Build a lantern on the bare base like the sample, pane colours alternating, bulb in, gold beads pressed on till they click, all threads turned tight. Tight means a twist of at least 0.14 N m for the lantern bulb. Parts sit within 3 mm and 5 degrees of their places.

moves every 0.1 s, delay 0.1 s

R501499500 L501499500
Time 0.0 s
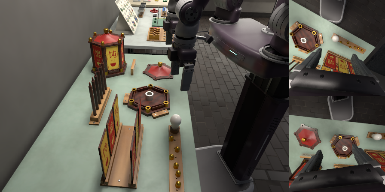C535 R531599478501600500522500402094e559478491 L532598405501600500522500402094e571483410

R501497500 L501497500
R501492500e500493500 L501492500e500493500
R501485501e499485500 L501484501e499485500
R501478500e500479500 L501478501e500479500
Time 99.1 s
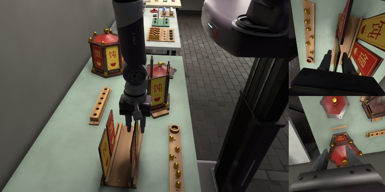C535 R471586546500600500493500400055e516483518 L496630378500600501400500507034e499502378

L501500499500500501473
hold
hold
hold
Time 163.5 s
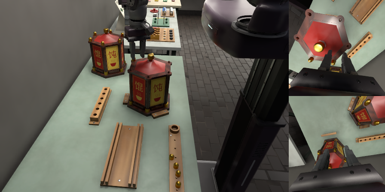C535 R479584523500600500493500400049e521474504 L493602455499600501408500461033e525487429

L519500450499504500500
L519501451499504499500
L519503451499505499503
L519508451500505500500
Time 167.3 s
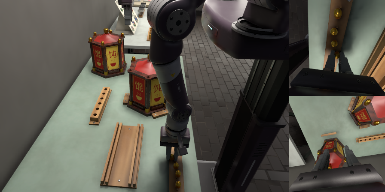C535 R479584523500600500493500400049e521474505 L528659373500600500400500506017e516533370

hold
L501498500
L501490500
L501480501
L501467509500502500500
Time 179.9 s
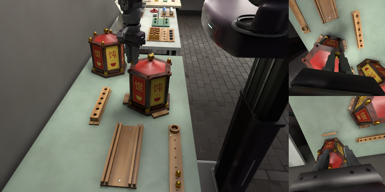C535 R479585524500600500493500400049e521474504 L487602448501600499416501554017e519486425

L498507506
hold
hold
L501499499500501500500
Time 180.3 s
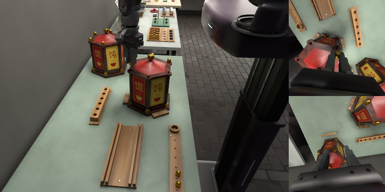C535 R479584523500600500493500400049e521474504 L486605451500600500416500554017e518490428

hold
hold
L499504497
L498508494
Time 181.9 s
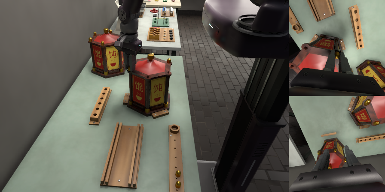C535 R479585523500600500493500400049e521474505 L485612450500600500417500555017e516496429

L502498498
L502496498
L502495498
hold
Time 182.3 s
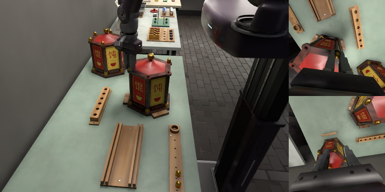C535 R478585523500600500493500400049e521474504 L485611450500600500417500555017e516495428

hold
hold
L501501499
L501502499500500500510
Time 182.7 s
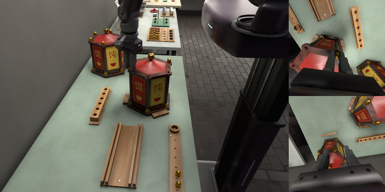C535 R479584523500600500493500400049e521474504 L485611450500600500417500555017e516494428

L501501499500500500508
hold
hold
L501498499
L501491499
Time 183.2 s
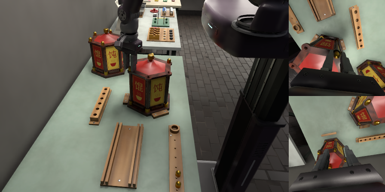C535 R479584523500600500493500400049e521474504 L485612450500600500417500555025e516495428

L502482497500500500504
L505476491500499500500
L509476482500498500500
L515484468500497500500
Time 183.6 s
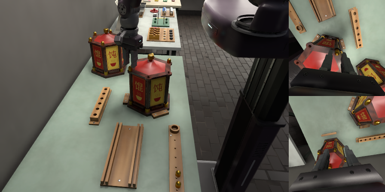C535 R479585524500600500493500400049e521474504 L486605448500600500416500555029e518489427

L520495456500496499500
L522501452500495499500
L522504451500495500503
L523508451499495500500
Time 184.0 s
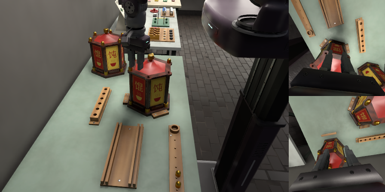C535 R479584523500600500493500400049e521474504 L494602432500600501413500550029e519481418

L523512452499494500500
L522516453499493500500
Re499500500 L522520453499493500500e496514473
L521524455500493500500e491519471
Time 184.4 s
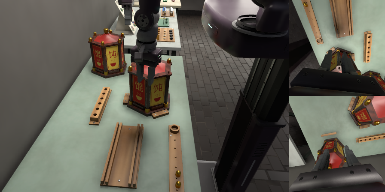C535 R479584523500600500493500400049e521474505 L504606413500600500409500542032e518481408

L520526457500492500503e485523471
L519527458500492500500e486526468
L519529457499492500500
L520529457499492500500
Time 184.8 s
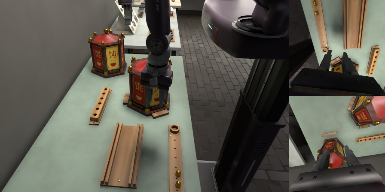C535 R479585523500600500493500400049e521474505 L513617395500600501405500531035e513490394

L520529458499492500500
L521529458499493500500
L521529458499493501503
L520528458499492501500
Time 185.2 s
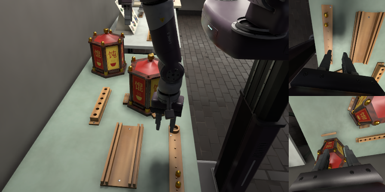C535 R479584523500600500493500400049e521474505 L522630377501600501402500520035e511504375

L520529458499492500500
L518532462499493500500
L515533469499494500500
L510529482
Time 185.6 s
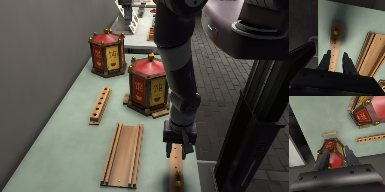C535 R479584523500600500493500400049e521474505 L530643360500600501400500509038e518517353

L505522493498498500500
L502512498
L501503500499500500500
hold
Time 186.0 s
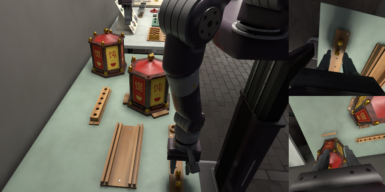C535 R479584523500600500493500400049e521474505 L533653356500600500400500506038e522527348

hold
L501505502500500500496
L501511504500500500492
L501513503
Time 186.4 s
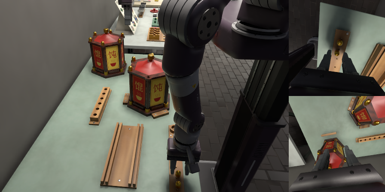C535 R479584523500600500493500400049e521474505 L532654356500600500400500506034e522528348

L501512502
L501507501
hold
hold
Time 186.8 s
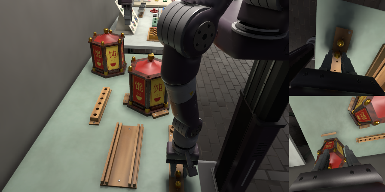C535 R479584523500600500493500400049e521474505 L532659357500600500400500506030e522533349

L501499500500500500470
hold
hold
hold
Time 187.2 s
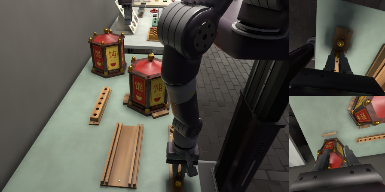C535 R479584523500600500493500400049e521474505 L532659357500600500400500506017e522533349

L501498500
L501490500
L501479502
L500468511500498500500
L499460522500496500500
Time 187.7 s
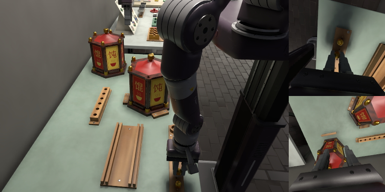C535 R479584523500600500493500400049e521474505 L532654357500600500400500506017e521528349

L499460534501494500500
L499464542501492500500
L499467546501492500500
L499468547501492500500
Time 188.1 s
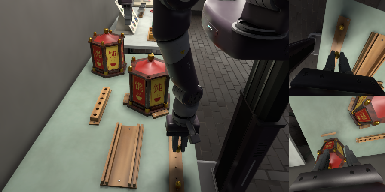C535 R479584523500600500493500400049e521474505 L531638370500600499400500497017e514513364

L499469546501491500500
L499469546502491500500
L500468546502492500500
L500468546501492500500
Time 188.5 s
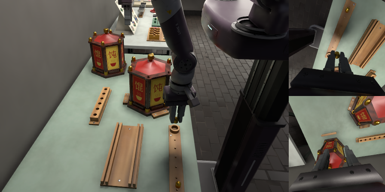C535 R479584523500600500493500400049e521474505 L530624389500600499401500484017e513499392

L500468547501491500500
L500470548502491500500
L499473549502492499500
L499477550501492499500
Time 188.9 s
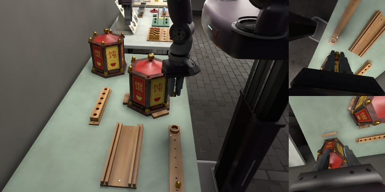C535 R479584523500600500493500400049e521474505 L529611409499600499404499472017e524484413

Re500501500 L498482552501493499500e518483532
Re500502500 L498487553501493500500e513489532
L498492553501494500500e515497526
Re499500501 L499497549501495500500e517504519
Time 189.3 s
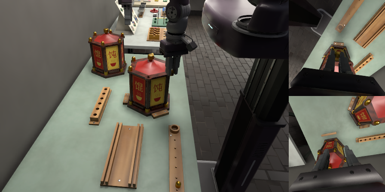C535 R479584523500600500493500400049e521474504 L527603432500600500408500461017e532476427

L500504537501496500500
L501509521
L500508508
L500502502
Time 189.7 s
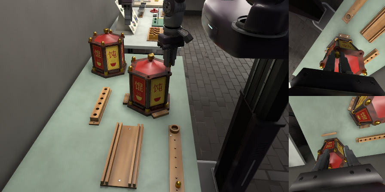C535 R479584524500600500493500400049e521474504 L526605447500600500410500456017e536479434

hold
hold
L503503495
L503506492
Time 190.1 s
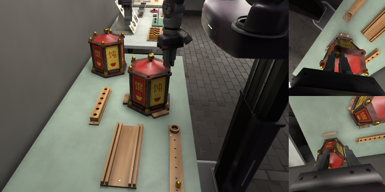C535 R479584523500600500493500400049e521474504 L525605448500600500410500456017e536480435

L502507493
L501506497
L501506499
L501506499
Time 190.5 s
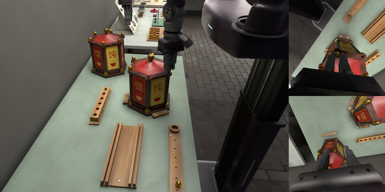C535 R479584523500600500493500400049e521474505 L526608446500600500410500456017e535482435

L501508499
L501509499
L501507499
L502509498
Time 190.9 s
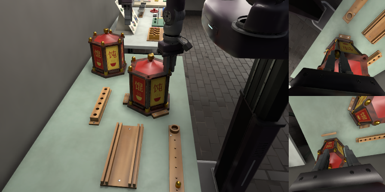C535 R479584523500600500493500400049e521474505 L526611446500600500410500456017e535485436

L501510498
L501508498499500500500
L502504497e501504500
Re502500499 L502500497e503501496
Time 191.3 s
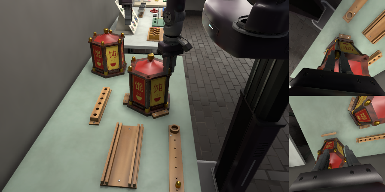C535 R479584523500600500493500400049e521474505 L526612446500600501410500456017e534486436

L502497497
L501494498
hold
hold
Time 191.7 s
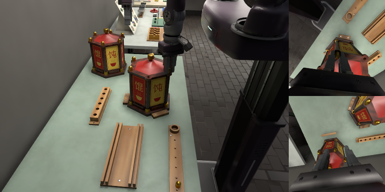C535 R479585523500600500493500400049e521474504 L526611446500600500410500456017e536485435

hold
L501501499
L501503499500500500510
L501502499500500500508
